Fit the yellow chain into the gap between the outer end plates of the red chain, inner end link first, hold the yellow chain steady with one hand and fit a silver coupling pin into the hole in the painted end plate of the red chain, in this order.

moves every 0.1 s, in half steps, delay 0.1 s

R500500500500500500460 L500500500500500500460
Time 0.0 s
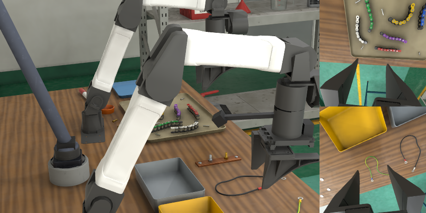C521 R546634487498600501488499599075 L528633634499600499488501599075

R508502509499498497460 L499498504498504499460
R519508525496494494460 L496496507497508497460
R531510554493490489470 L492498512493520496500
R541512589493482483500 L488502519489530494500
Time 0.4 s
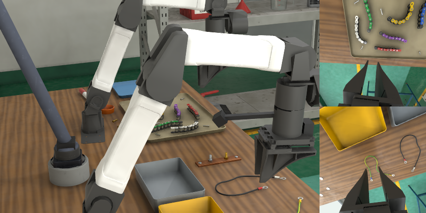C521 R547635489500600500487500599021 L528633634500600498491502600024

R542512618495478477500 L484504524487538494500
R538510636496474473500 L484506524488542492500
R532508644496476473500 L486510525488546490500
R525506646498476474500 L486512523488546490500
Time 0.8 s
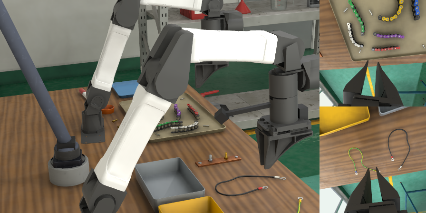C521 R553636509513599497474506596018 L525634638501600492513508599024

R514506647500476475500 L489514522487546489500
R504506646502476473500 L489514520487546488500
R492506644504478474500 L490512518487546488500
R483506646505480477500 L490512518490546486500
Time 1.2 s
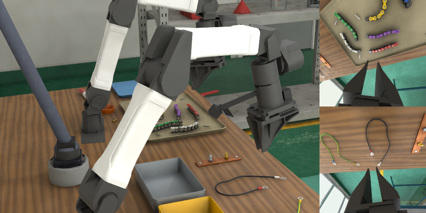C521 R555637533528596500462511592018 L524637642503599484540514591024

R474506647507480477500 L493512517490546484500
R466506647509480478500 L495514517489546482500
R456506643511480478500 L496514518489546482500
R449506639512482481500 L497514516489544482500
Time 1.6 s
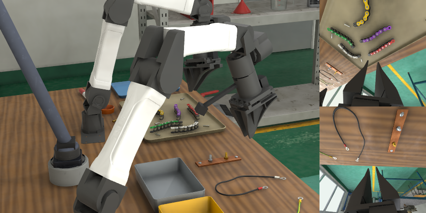C521 R550638556539592509453512587018 L522640645505597477564514576024

R440508636512482481500 L498514514492544480500
R432512634514482481500 L498514512492544479500
R424512631516482484500 L499514510493542477500
R418512625516484484500 L499512510493542477500
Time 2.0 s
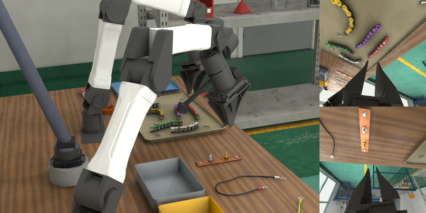C521 R539638579547586520444511582018 L522643648508595471582510556024

R411514614515484486500 L499514508492538479500
R405512612517484487500 L500520506494534479500
R398512608518484489500 L499530504494526486500
R390518601516484490500 L496540501496516494500
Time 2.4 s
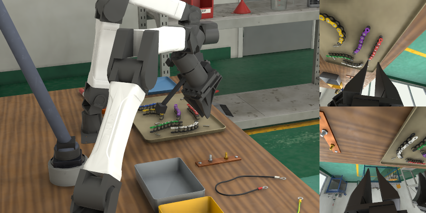C521 R525638598551579534437508577018 L522647649512593465593502536024

R385524596515484492500 L496534499496508499500
R383526591515484492500 L499524497
R385532585514486494500
R389538578514488494500
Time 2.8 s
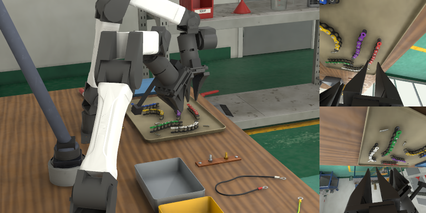C521 R506639615551572547430503571018 L522650649512593464595500532024

R413542562511490497500
R448540544
R473532527
hold
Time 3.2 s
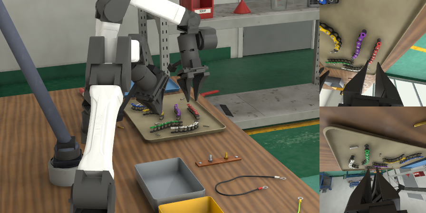C521 R493645624549568554426500567018 L522650649512593464595500532024

hold
hold
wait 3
R501504515505502497500 L499518497
R501508523508502496500 L499526496495502503500
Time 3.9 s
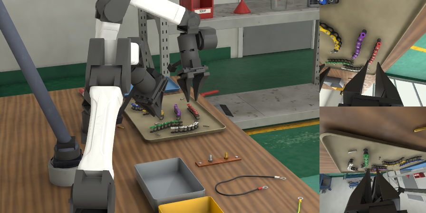C521 R492647624549569554426500567018 L522651649512593464595500532024

R500514534510502495500 L502538492
R496522539510502495500 L503542490496504501500
R500500500500500500500 L500500500500500500500
hold
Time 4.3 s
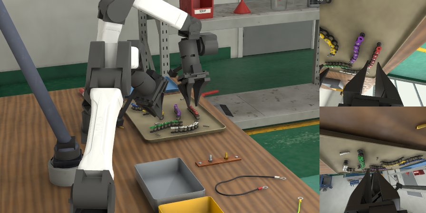C521 R492648628551566556426499568018 L522655649510592463595502531024

hold
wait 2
L506492502
R506484502504498501500 L504506501499500497500
R512484508508496501500 L503520503494500498500
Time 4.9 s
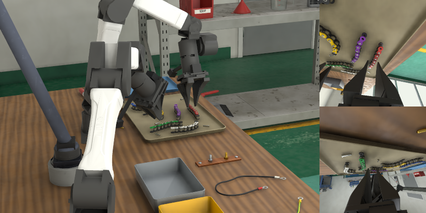C521 R493649627550567555426500568018 L521655649509592462595503531024

R509488518514492502500 L504532501492500498500
R508496521515490505500 L501538503492498498500
R504518520511490506500 L497536501
R501536515505492504500 L498528499
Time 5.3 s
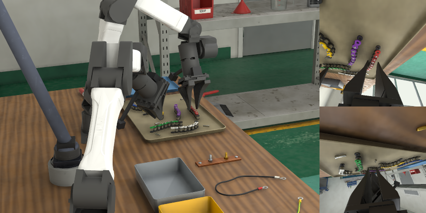C521 R493650629547565560424496565018 L523657649512591460595501531024

R503540509
R505542504
R505544497
R504544493
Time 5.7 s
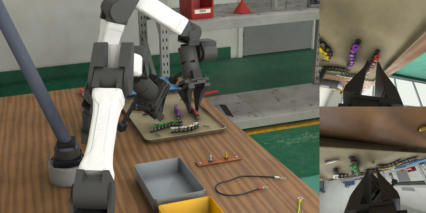C521 R493652632545562564422492562018 L523660650512591460595501532024

hold
hold
R504528495
hold
R504526495
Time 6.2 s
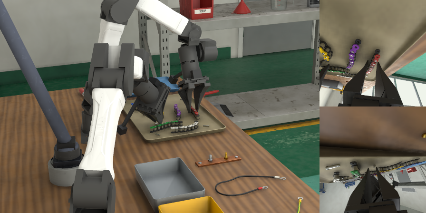C521 R493654632544563564422492562018 L523660650512591460595501532024

hold
hold
R501522498496496505500
R497518501498492508500
R496518501498490512500
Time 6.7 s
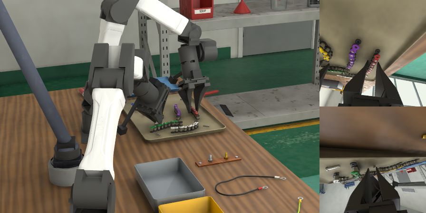C521 R493654632543563564422491561018 L523660650512591460595501532024

R496518501498490512500
R498516499498492508500
hold
hold
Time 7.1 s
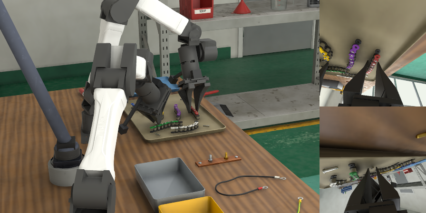C521 R492655633537565567419486557018 L523660650512591460595501532024

hold
hold
hold
hold
R501514496495498503495
R499516496
R502520494496500501500
R502526494494500500500
R502528492
R504528493
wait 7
R502530494
R502532494493500502500
hold
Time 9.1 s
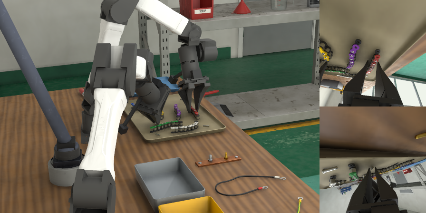C521 R491655633536565567419486557013 L523660650512591460595501532024

R502534492
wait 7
R501530492493500502487 L501504498498500499476
R502526492 L501502498
R502528492 L501502498
R501532492
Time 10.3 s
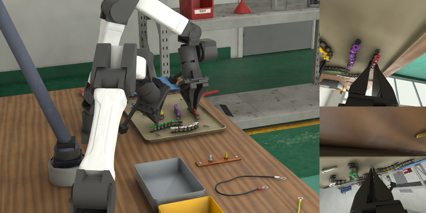C521 R492654633536565567419486557003 L523660649512591460595501532011

R499532489
R499528489
R500508494496500501500
R499488496497500501500
R503478490
R503470484 L503500499
R508452475498502506500 L506492500501500496500
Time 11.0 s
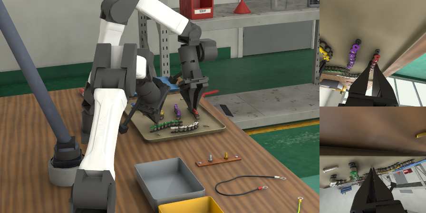C521 R492654632536565566419486557003 L523660649512591460595501532011

R517432468499506508500 L510482503502500494500
R534416458500512515500 L509472505
R552414449498518518500 L510460501
R564422437497524524500 L511442497
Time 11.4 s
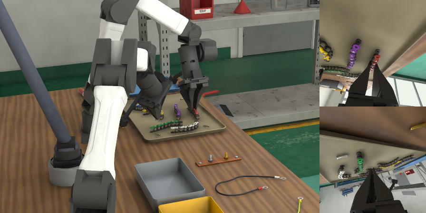C521 R494648628535568564421485560003 L522659649512591460595501532011

R568432425493528529500 L509430492502498494500
R565442416492530531500 L502436480504490495500
R562444411492532533500 L496452465503480497500
R556444409494532532500 L491470449503468497500
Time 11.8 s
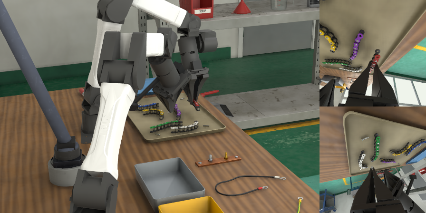C521 R505640616533577554434478572003 L523651648513591461594500533011

R551442411496534532500 L485486434503460499500
R545446412496534532500 L483494423501454498500
R539452412494536532500 L486496420501452498500
R532466412492536531500 L485496422501450496500
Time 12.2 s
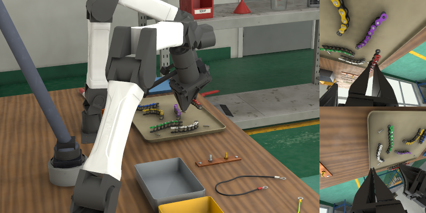C521 R512636602527585544451472583003 L522648640521591465587499549011

R526476412492536531500 L485498422502450494500
R521478414492536531500 L485498422502450494500
R517478413494536532500 L485496422500450494500
R513482414494536532500 L487496422500452494500
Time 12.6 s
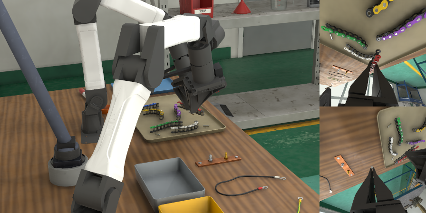C521 R519632586518593533478471593003 L519648625531591474567498574011

R510488415493538534500 L485496422500452494500
R509494419492538533500 L486496420500450494500
R505496424492538531500 L486494420499450496500
R502496427494538532500 L488496420501450496500
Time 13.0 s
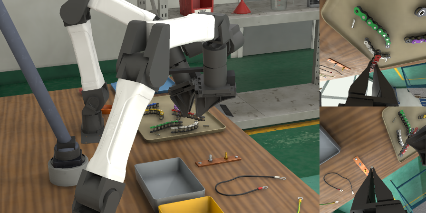C521 R521631572507596527503473596003 L516648611539591484543497590011

R498498428496538532500 L491498422501452496500
R497500430497540530500 L494500420501452496500
R497502432495540530500 L498502422501454496500
R494502435495540530500 L498514434501462496500
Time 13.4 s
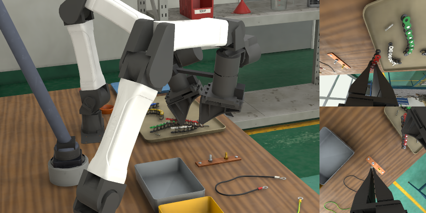C521 R522632560495597523528480594003 L512649598541591497516496599011

R492502439495538530500 L496528453501470496500
R492500445497536528500 L498542472
R492498453498532525500 L505548485
R492496466498526518500 L501548496
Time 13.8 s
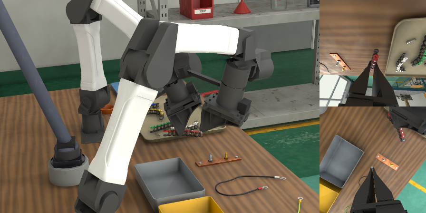C521 R521634550483596521550490586003 L511653590542591505497496600011

R493496477498518512500 L497544501
R494494486499512508500 L499532502
R496494492501506504500 L501522503
hold
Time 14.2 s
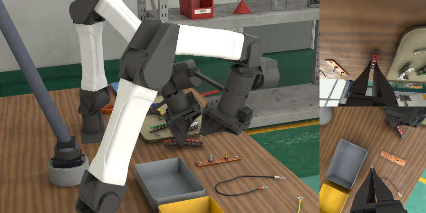C521 R521634546478595522560496580003 L511660589542591505496496600011

L499510502503498499500
hold
hold
hold
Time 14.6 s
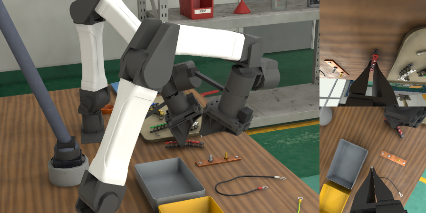C521 R521634546477595522560496580003 L512660589543590505496497600011

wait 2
R497496497 L499506504502500501519
R496500499 L499504504
L499502502
R498498499502500501500 L499500502
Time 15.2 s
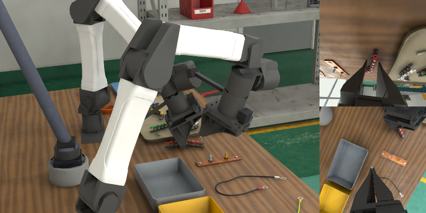C521 R520635546477595522561497580003 L512660589543590505496497600030

L504486501501500498500
R499496504 L506470500
R500504521503502503500 L508456502499502497500
R502512540504502506500 L508444509498506499500
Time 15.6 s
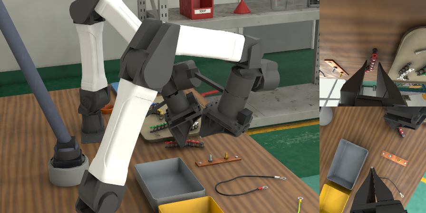C521 R520635546477595522560497580003 L511660589542590505496496600030

R497524562508504509500 L503442522501512504500
R491534581509504511500 L500444538503516509500
R482540591508506515500 L495452555505524516500
R478540594507506517500 L491458568506532521500
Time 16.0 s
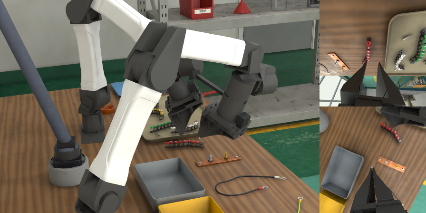C521 R520638553473593525562497578003 L512652592540591504501495600030

R473540592507508517500 L488460576503538524500
R467542590507508519500 L485460579501540523500
R461544588507506519500 L483462579495540522500
R457544589506506521500 L479464577491542520500
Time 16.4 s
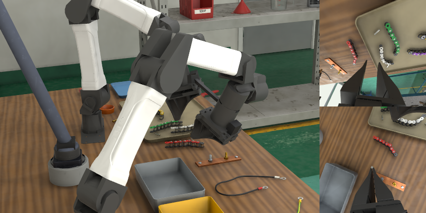C521 R515646570465589530566501575003 L509645607525597500525493597030

R455546582504504520500 L479468573488542517500
R453548573503504518500 L479472567483544513500
R456550553500504515500 L478474562480542508500
R460550533498502512500 L479478558477542505500
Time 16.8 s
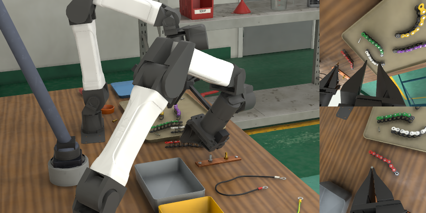C521 R507654582457584532567506574003 L505642619513599489548504587030

R467544519 L477488553475540500500
R474538509 L474498548470540497500
R482528505496500505500 L476506543468536494500
R487520502 L475516538467534492500
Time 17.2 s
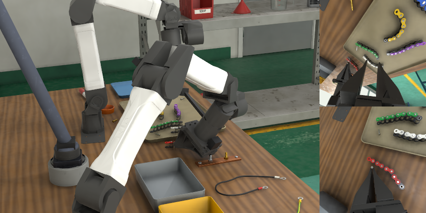C521 R504659586455583533568508573003 L501640629507596472567516572030

L477520533466532487500
L481520527466528481500
L486516523469524473500
L491514520471522467500
